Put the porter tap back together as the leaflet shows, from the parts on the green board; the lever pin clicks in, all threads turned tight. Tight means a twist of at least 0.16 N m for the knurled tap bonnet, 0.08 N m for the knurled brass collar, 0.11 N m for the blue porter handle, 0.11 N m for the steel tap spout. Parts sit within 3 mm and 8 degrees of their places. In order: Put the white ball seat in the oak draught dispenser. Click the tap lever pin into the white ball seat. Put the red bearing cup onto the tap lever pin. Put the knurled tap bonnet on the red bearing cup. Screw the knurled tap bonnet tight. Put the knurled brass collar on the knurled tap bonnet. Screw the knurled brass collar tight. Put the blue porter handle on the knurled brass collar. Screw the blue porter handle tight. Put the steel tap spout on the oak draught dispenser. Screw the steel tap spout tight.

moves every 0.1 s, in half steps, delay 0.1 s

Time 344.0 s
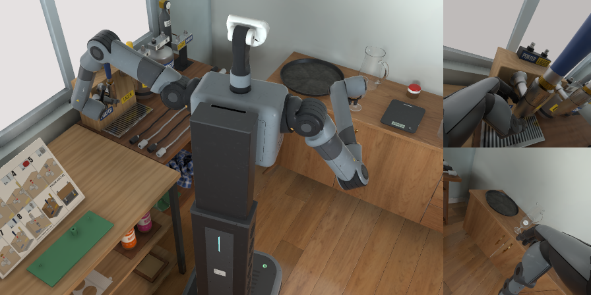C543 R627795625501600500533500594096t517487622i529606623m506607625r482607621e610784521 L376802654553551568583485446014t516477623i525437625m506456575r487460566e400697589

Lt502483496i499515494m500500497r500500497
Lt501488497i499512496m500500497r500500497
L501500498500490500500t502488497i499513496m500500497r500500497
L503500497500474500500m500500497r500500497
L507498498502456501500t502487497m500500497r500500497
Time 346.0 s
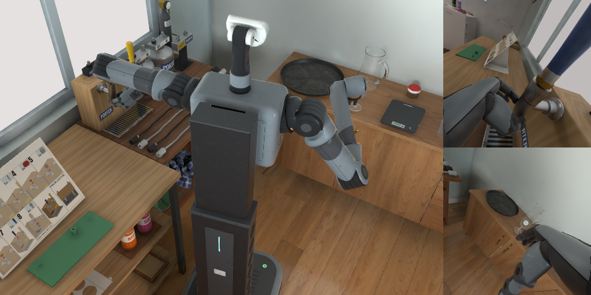C543 R627795625501600500533500594096t517487622i529606623m506607625r482607621e610785521 L378802654422551536533485593009t516472623i525438625m506455563r487458557e396723597

hold
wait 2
Lt501492498i499509497
L504500501t500501500i500501500
Li500499500
L502500501502504501500t500502500i500499500
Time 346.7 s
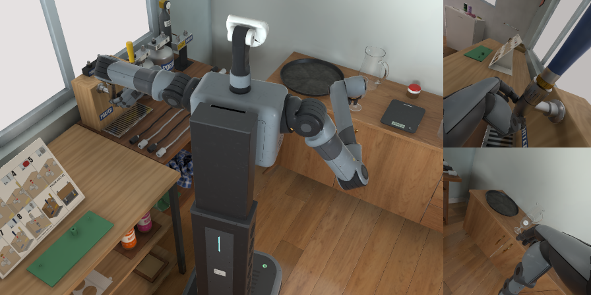C543 R627795625501600500533500594096t517487622i529606623m506607625r482607621e610785521 L379802654420551532529485595011t516473623i525437625m506455563r487458557e397726598

L501500498502518501500t500502500i500499499
L497498497501536503500t500503500i500499499
L494498493502552501500t500503500i500495499m500501504r500501504
L492498493502562501500i500495500m500502507r500501505
L492498493500566500500i500496500m500502507r500501505
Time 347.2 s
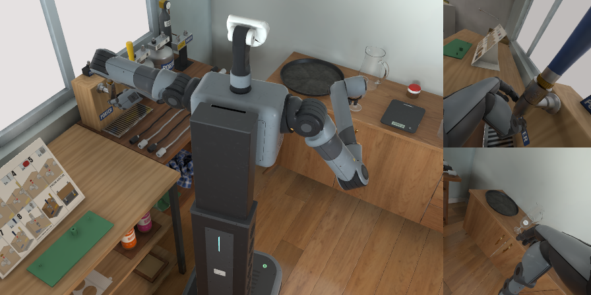C543 R628795625500600500533500594096t517487622i529606623m506607625r482607621e610785521 L379802654434550556557485581017t516477623i525431624m506456566r487459559e396718594

L492500493500566500500m500500506r500501505
L491500495500566500500t501501501i500500501m500499505r500501505
L489498496501568498500
L488498498501568498500i500501500m500500502
L487500500500568500500
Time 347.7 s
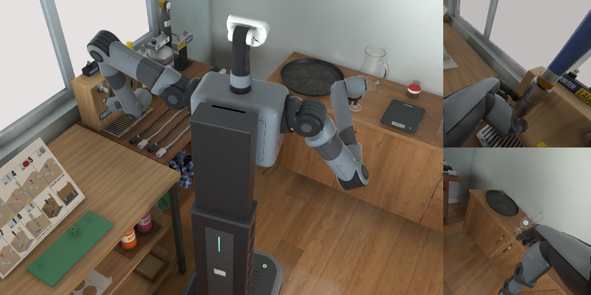C543 R628795625500600500533500594096t517487622i529606623m506607625r482607621e610785521 L378801654479550584593485532019t517478624i526429625m506456574r487460566e399698589

L487500500500568500500
L487498501500568500500
L487500501501568498500
L487500501501566498500
L489500502500558500500
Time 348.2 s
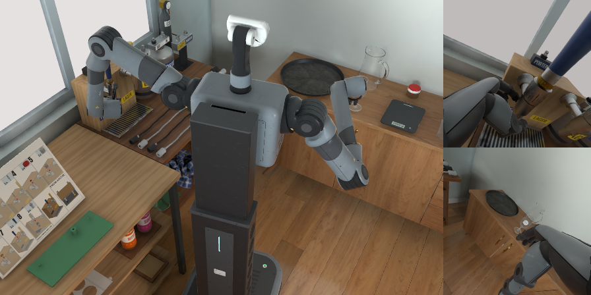C543 R628795625500600500533500594096t517487622i529606623m506607625r482607621e610785521 L377802653533550580594485471019t517478624i526430625m506456575r487460567e401694589

L492498505500546500500
L497498503498526499500
hold
L500498500
hold
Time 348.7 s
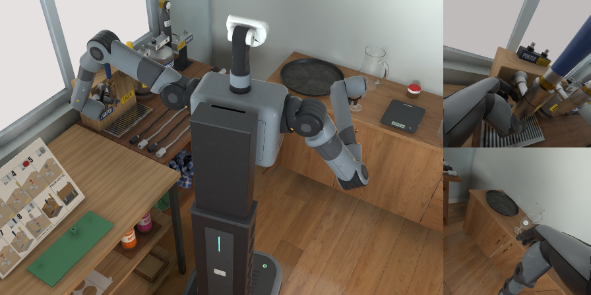C543 R628795625500600500533500594096t517487622i529606623m506607625r482607621e610785521 L376801654554551568583485446019t517478624i526430625m506456575r487460567e400697589

Lt500496500i500502500
Lt500494500i500504500
Lt500494500i500504500
Lt500499500i500504500
Li500504500
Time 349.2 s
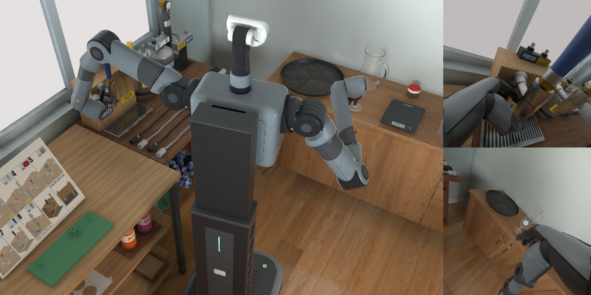C543 R628795625500600500533500594096t517487622i529606623m506607625r482607621e610785521 L376801654553551568583484446013t517474624i525433625m506456575r487460567e400697589

Li500504500
Li500505500
Lt500491498i499505498m500500499r500499499
Lt501483496i499511496m500500497r500500497
Lt502477493i499517493
L500500500500498500500t503479494m500500497r500500497
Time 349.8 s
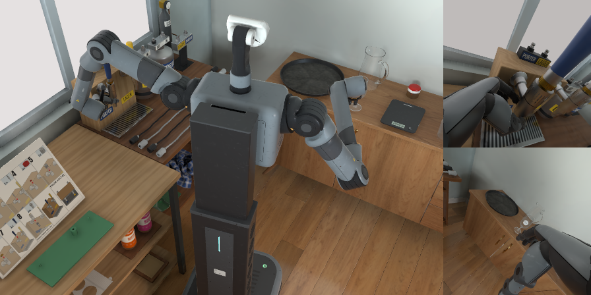C543 R628795625501600500533500594096t517487622i529606623m506607625r482607621e610785521 L376801654553551568583485446010t516473624i525437624m506456574r487460565e400697589

L500500500500482500500i498518493m500500497r500500497
L503500499502464501500m500500497r500500497
L507498498502448501500m500500497r500500497
L509498499500438500500
L509498499500434500500m500500497r500499497
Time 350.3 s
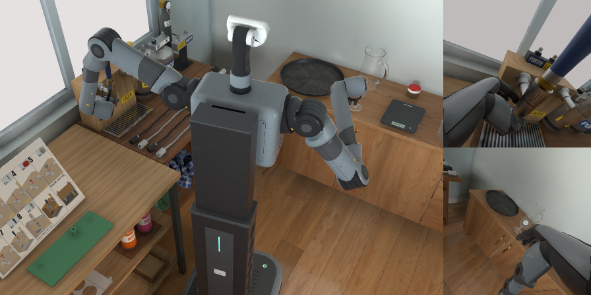C543 R628795625501600500533500594096t517487622i529606623m506607625r482607621e610785521 L377801653535550579593485468009t515472624i525438624m506456569r487460560e401694589

L508498501499432502500
L510498502499432502500m500500497
L510498502502432501500t505480494r500499499
L509500503502434501500
L509498505499434502500m500499499r500499499
